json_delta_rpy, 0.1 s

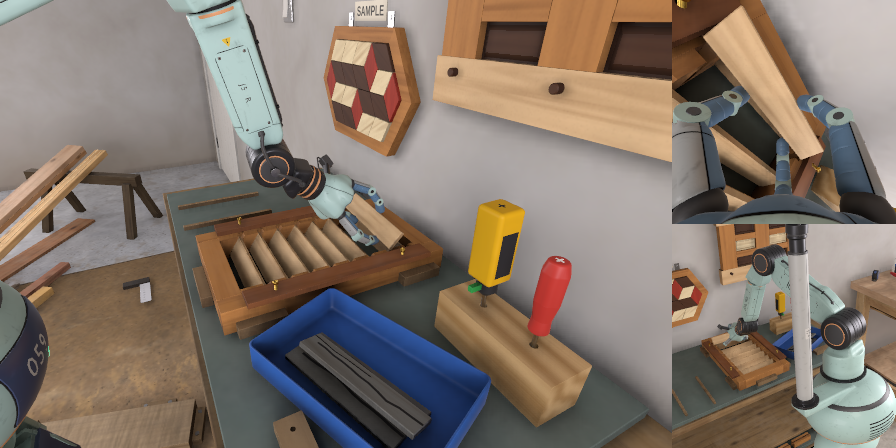R 639 127 848, 79 -1 -61, 29 -88 39, 69, tips 0 -51 147, 22 13 151, -45 24 147. Base. Camera 268 -468 1207, 39 79 -47, 90 -44 0

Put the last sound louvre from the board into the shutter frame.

{"arm": {"position": {"x": -1.4, "y": -0.7, "z": -1.1}, "rotation": {"roll": -0.5, "pitch": 0.5, "yaw": 0.5}, "grip": 0.38}}
